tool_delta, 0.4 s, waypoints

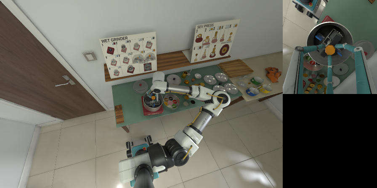R 112 796 409, -1 100 1, -29 -1 96, 43, tips 0 -28 199, 25 14 199, -24 14 199. Base. Camera 1014, 0 87 49, 100 0 0

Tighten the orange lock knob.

R500499500501501374501t500499500i501500500m501500500 B500500500
